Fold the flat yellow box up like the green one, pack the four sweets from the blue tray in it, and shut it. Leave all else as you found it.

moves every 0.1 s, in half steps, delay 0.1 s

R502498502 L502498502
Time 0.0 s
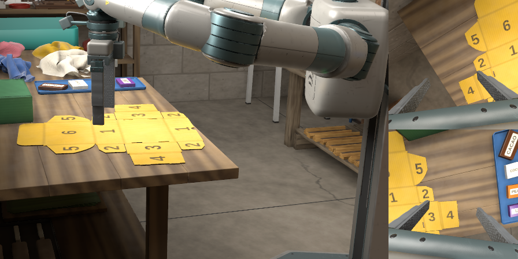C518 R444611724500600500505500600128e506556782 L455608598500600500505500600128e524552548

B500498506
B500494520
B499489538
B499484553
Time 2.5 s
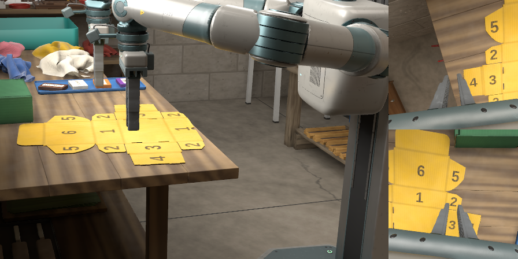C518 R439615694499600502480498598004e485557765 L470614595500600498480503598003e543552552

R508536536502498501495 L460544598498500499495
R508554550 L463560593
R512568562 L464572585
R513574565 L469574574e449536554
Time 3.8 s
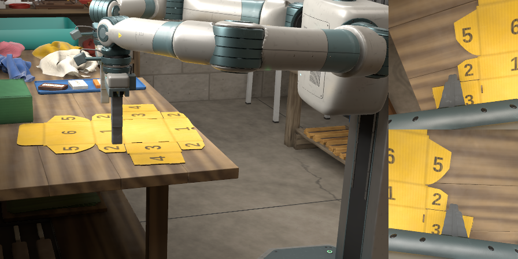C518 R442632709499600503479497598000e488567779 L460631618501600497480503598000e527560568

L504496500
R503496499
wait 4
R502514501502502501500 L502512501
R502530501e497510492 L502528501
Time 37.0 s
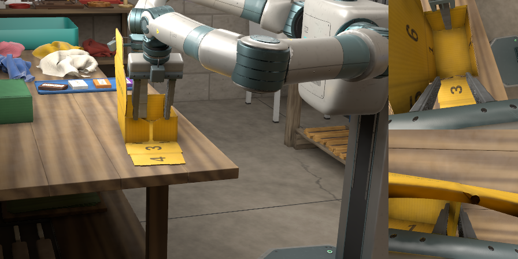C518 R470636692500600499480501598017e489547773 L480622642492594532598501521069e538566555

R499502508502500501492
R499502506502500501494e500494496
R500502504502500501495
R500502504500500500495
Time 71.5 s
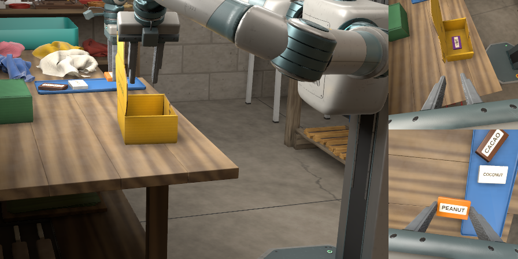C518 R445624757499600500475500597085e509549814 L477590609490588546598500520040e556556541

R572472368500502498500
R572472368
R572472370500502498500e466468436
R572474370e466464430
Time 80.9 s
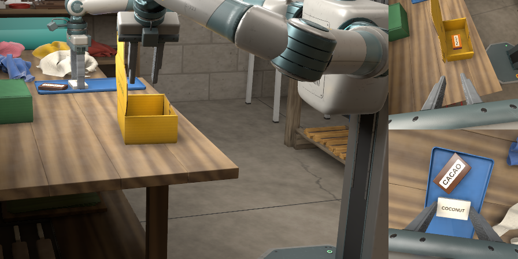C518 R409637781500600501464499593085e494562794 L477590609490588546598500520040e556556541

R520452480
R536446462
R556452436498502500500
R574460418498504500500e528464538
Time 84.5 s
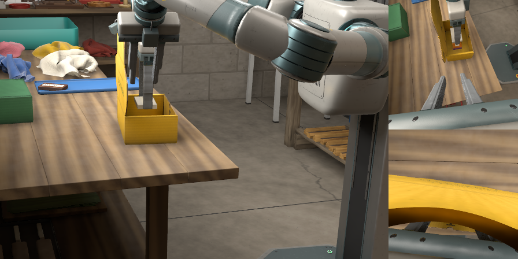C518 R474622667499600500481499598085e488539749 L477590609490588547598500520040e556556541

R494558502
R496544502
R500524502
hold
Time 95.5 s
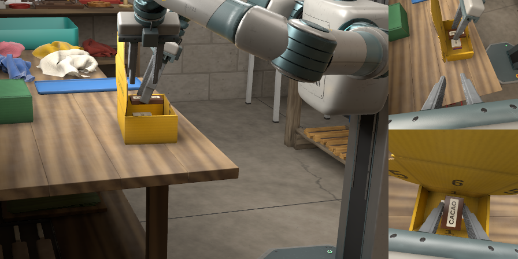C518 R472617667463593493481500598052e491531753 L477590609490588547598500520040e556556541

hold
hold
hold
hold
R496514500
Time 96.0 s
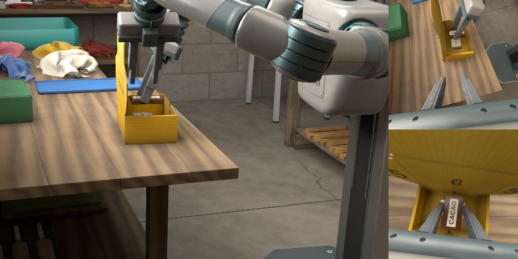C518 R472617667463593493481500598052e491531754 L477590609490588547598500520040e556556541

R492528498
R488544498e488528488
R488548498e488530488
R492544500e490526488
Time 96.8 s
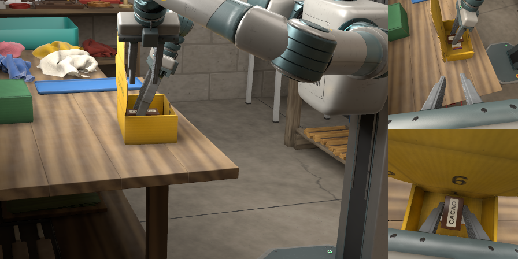C518 R470627666463593493481500598052e489537752 L477590609490588547598500520040e556556541

hold
hold
R502498502500500500509 L496498508
R502494504 L490498514
R506476510 L486498520
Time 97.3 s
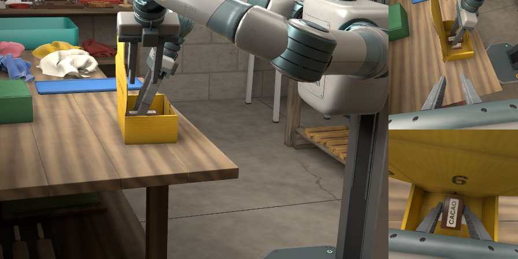C518 R470627666463593493481500598061e489537752 L476590609490588547598500520040e555556542

R510454518 L484498522
R510436540 L484496524
R506430564500500500495 L484496524
R498440596e526472600 L482496526
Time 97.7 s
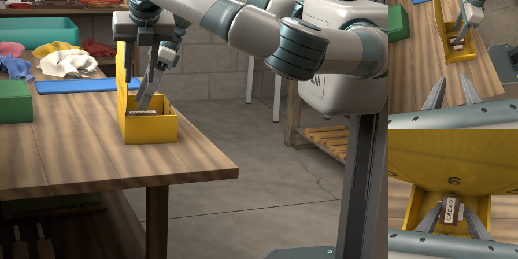C518 R471619671463593493481500598056e491533758 L473590612490588547598500520040e552556544

R490456622500500500497e530484624 L482498526
R486470638e534498640 L482498524
R484476644500498500500e540506644 L482498524
R486478636502494500500e544512636 L484498522
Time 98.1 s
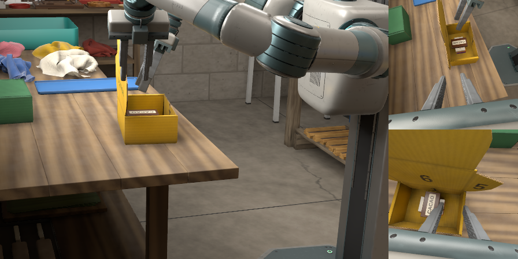C518 R469613690463593492480500598053e496531778 L470590616490588547598500520040e549555546

R486478620502488500496e546514622 L484498520
R490478588504478498500 L490498516
R492478558506468498500
R496478532506460496500
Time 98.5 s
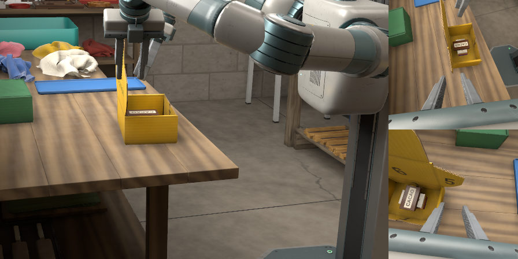C518 R466610706464593490471499596049e503533796 L468590619490588546598500520040e546555548

R498476518506454496500
R500476510506450496500
R500476508506448496497 L502498500
R498478508506448496500
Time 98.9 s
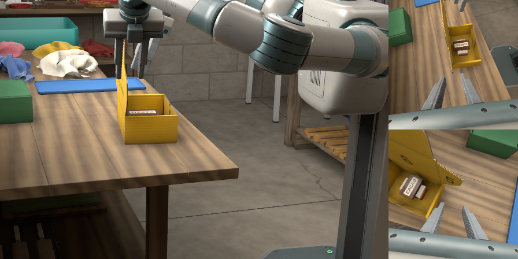C518 R466606709470594485447497585048e506534802 L468590619490588547598500520040e546555548

R500478508508448496500
R500478508506448498500e506506512
R500478508506448498500
R500478510506448498500
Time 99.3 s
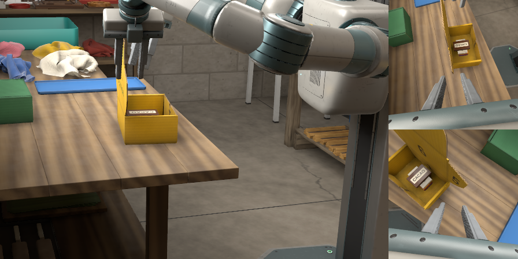C518 R466603710477595480425496567046e507536804 L468590619490588547598500520040e546555548

R500478510506448496500
R500478510508448496497
R500478510508448496500
R502476510506448496500
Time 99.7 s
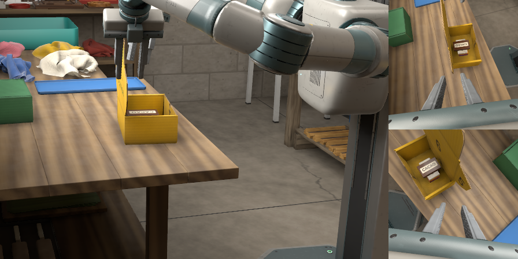C518 R465600712485596479410495543043e507537805 L468590619490588546598500520040e546555548

R502476510506450496500
R502476510506450496500e492500488
R500478510506448496500e492498486
R500478512506448496500
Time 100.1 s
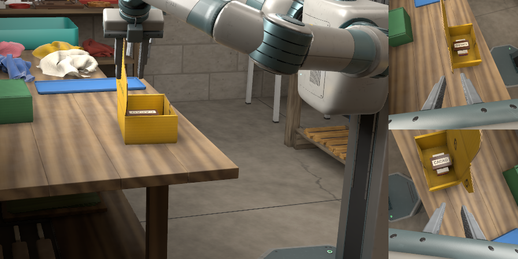C518 R465597713493597479401497516043e506537804 L468590619490588546598500520040e546555548

R500478510506448498497
R494476502506452498500
R482476490506458498500
R460472466504470498500
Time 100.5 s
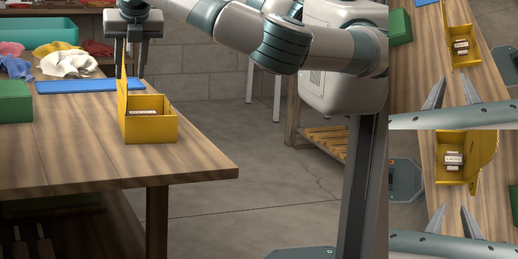C518 R464593714500598481401498489040e504537801 L468590619490588546598500520040e546555549

R442470444504480498500
R434472430e456484400
R436474432e462484404
R456482450
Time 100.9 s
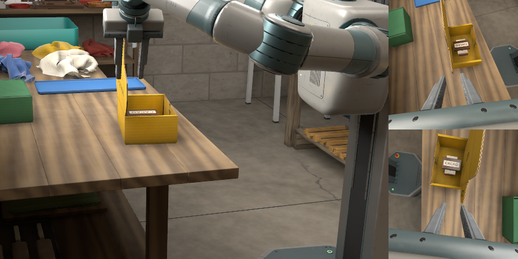C518 R454589704504598483402500481040e498535787 L468590619490588546598500520040e546555549

R476490474
hold
hold
hold
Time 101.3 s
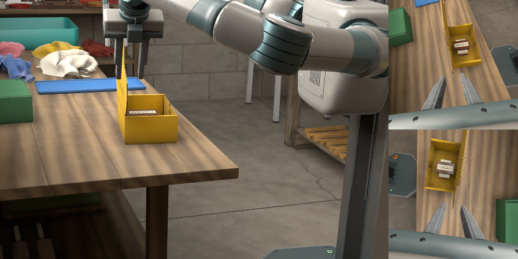C518 R451588701503598483402500481040e496534783 L468590619490588546598500520040e546555548

R502498500
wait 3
R502498500
hold
hold
R502510498500500500497 L500514508
R504524494500498502491 L498532516498502502493
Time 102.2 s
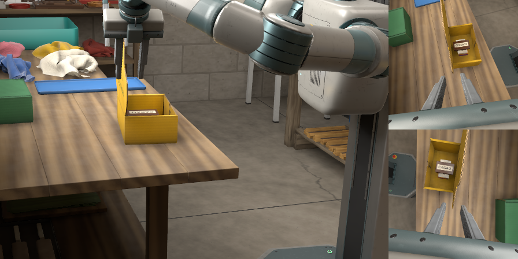C518 R451588701503598483402499481037e496534783 L468590619490588547598500520040e546555548

R504540492 L496552526
R504548490498498502491 L494562532498502502484
R504550492 L494566534
R504548492500500500492 L494564532500502500491
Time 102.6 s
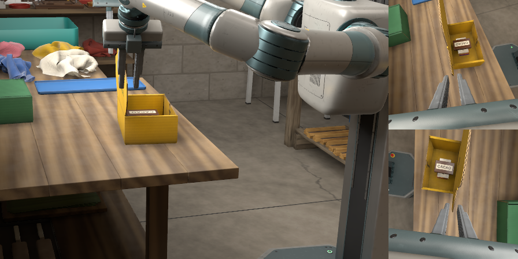C518 R452595699502598482402499480022e495538783 L467599623490588546598501519023e544560549

R504540494 L496552528
R504532494e494512494 L496540522e488516510
R504522496 L500524516
hold
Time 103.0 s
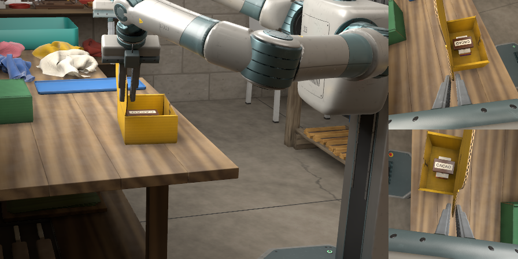C518 R452601698502598483402499480014e494540783 L466607627491588546598501518014e543563550

L502502504
hold
hold
R500498500500500500486 L502498500500500500486
hold
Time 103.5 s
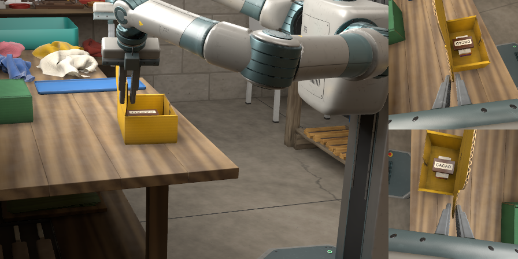C518 R452602698502598483402499480012e494540783 L466607627491588546598501518014e543563550

hold
hold
R506498502498508500500 L506498502500492502500
R512498502498522502500 L512498504500476502500
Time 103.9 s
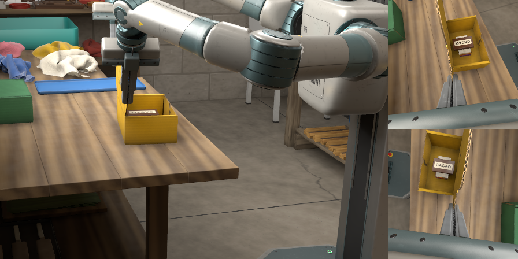C518 R452602698502598483402499480002e494540783 L466607627490588546598501519002e543563550

R518498502498536502500 L520500506500462502500
R520500502498546502500 L524500508500454502500
R522500502498550500500 L524500510500452500500
R522500500498550500500e510482510 L522500512500450500500
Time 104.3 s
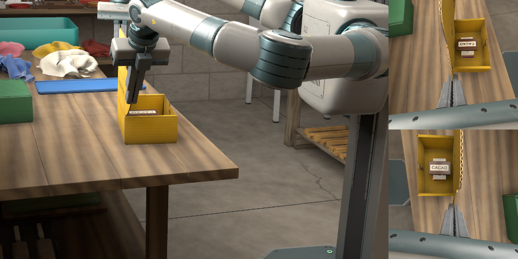C518 R454602698497598482400497502002e496539786 L469607628479588543592503540002e548562546

R522500498498550500500 L522500512500450500500
R522500498498550500500 L522500514500450500500
R522500496498550500500 L522500516500450500500
R520500494498550500500 L520500518500450500500e500476504
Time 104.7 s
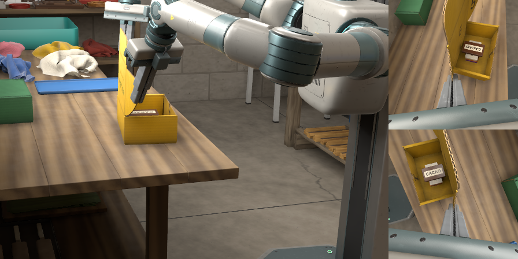C518 R457602698492598483404497529002e498535788 L472607630467587536577503563002e551559544

R520500494498550500500 L518500518500450500500e494476508
R520500492498550500500 L518500520500450500500e486472516
R520500490498550500500 L516500520500450500500
R518500490498550500500e502476480 L514500520500450500500
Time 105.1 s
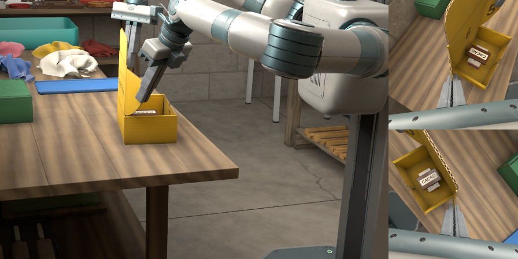C518 R460602697486598484416497554002e499532787 L474607633458587526557503582002e551555545

R518500488498550498500e502474476 L514500522500450500500
R518500488498550498500 L512500522502450500500
R516500486498550500500 L510500524502450500500
R516500486498550500500 L510500524502450500500
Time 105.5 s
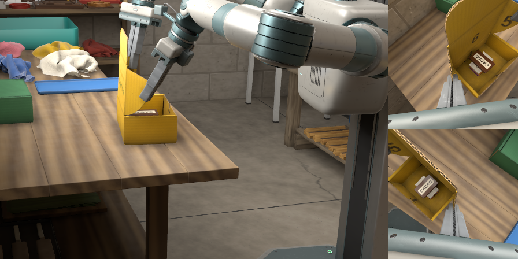C518 R462602695482598487433498574002e500528784 L476608636452586514532502595002e546552550

R514500486498550500500 L508500524502450500500
R514500484498550500500 L506500524502450500500
R512500484498548500500 L504500524502450500500
R512500484498548500500e498478460 L502500524502450500500e448476566
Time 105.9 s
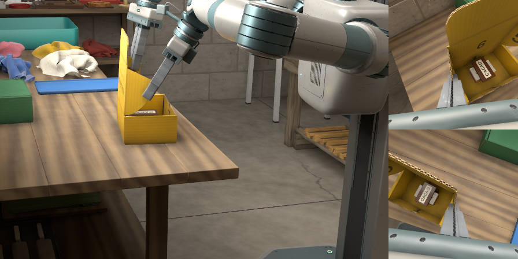C518 R464602693479597491456498590002e500525780 L477608639449586502505501600002e538549558

R510500482498548500500e498478458 L502500524502450500500
R510500482498550500500e498478456 L500500524502450500500
R512504486496542508500e502478466 L502506520500458508500
R518510494494528522500e510478486 L508512514496474522500
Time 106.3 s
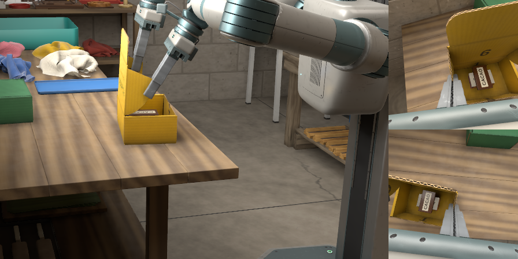C518 R465602690477597496481500598002e500521774 L477608643449585489478500598002e530545568

R524518500492512536500e514478502 L516520508492488536500
R528522504492504542500e514482506 L520526506490496542500
R528524506492502542500e508486502 L520526504490498542500
R526524506492500540500 L516526504490500540500
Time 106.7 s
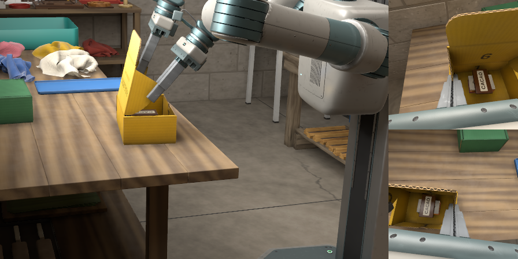C518 R469606690456590493486501599002e503517775 L479611644433572483474498596002e527548572

R524522504492500536500 L514522504492500536500
R520520504494500532500 L512520502492500532500
R516516502494500524500 L510516502494498524500
hold
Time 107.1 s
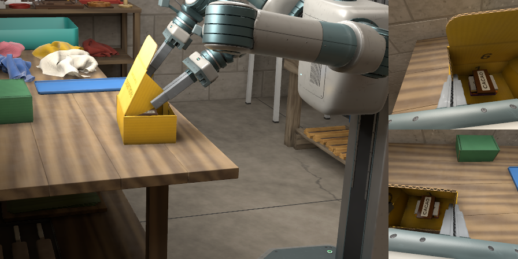C518 R472609691440579489486502599002e502518773 L481615645420557481474497597002e522554577

hold
hold
L502500500498500500500
hold
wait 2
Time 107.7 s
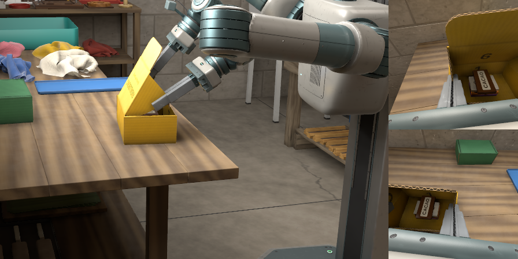C518 R472609691437577489486503599002e501518772 L481615645419555480474497597002e522555578

R504500500500500498512
hold
hold
hold
R510486500
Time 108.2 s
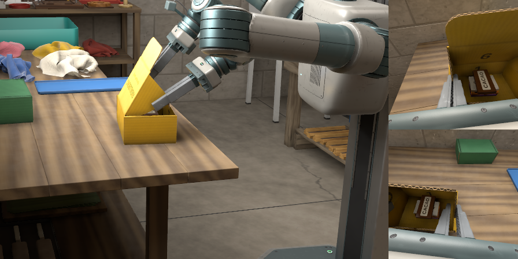C518 R472610691438578489486503599014e501518772 L481615645419555480474497597002e522555578

R522468504
R532450510504494498500e530460516
R534440514508486494500
R524438518514478490500
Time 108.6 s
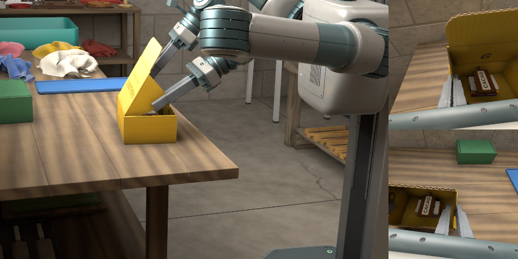C518 R475605692438578489484502599014e505513775 L481615645419555480474497597002e522555578

R510446524520470486500
R496456526524466484500
R490462526526462484500
R486462526526460484500
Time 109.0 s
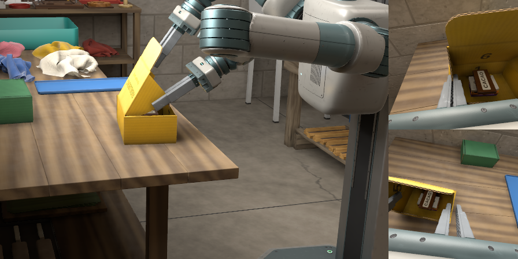C518 R477597695446583488469493595014e511510783 L481615645419555480474497597002e522555578

R486462526526460482500
R486462526526460482503
R486464524526458484500
R486468518524458484503e504504510
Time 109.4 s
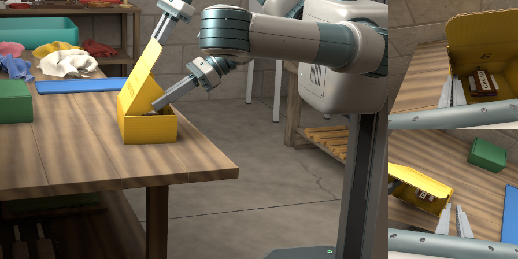C518 R474592699457590490449485584017e513510788 L481615645419555480474497597002e522555578

R484472510520456486500e498508504
R484476502518454486505
R484480494514452486500
R486482490514452486504
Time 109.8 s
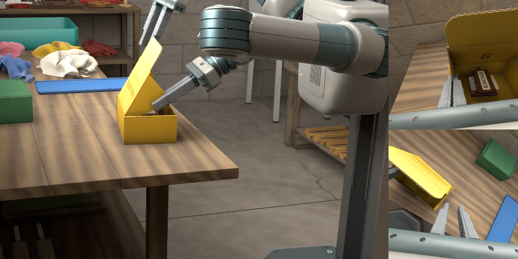C518 R472587701467594491429481568025e512511789 L481615645419555480474497597002e522555578

R486482488512452486500
R486484488512452488504
R486484488512452488500
R486484488512452488504e478512472
